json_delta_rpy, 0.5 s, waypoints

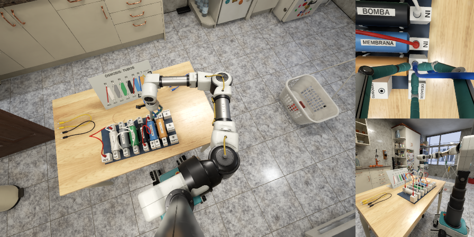R 489 -72 117, 3 3 -100, 79 -61 0, 15, tips 0 -16 200, 12 6 199, -10 6 199. Base. Camera 48 -31 1121, 32 -16 -93, -44 -90 0

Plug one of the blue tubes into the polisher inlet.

{"arm": {"position": {"x": -0.6, "y": -1.3, "z": 0.9}, "rotation": {"roll": -1.9, "pitch": 1.4, "yaw": 0.0}, "grip": 0.00, "thumb": {"thumb_x": 0.0, "thumb_y": 10.6, "thumb_z": -0.1}, "index": {"index_x": -7.3, "index_y": -4.2, "index_z": 0.5}, "middle": {"middle_x": 7.4, "middle_y": -4.6, "middle_z": 0.8}}, "base": {"forward": 0.2, "left": -0.2, "turn_left": 0.0}}
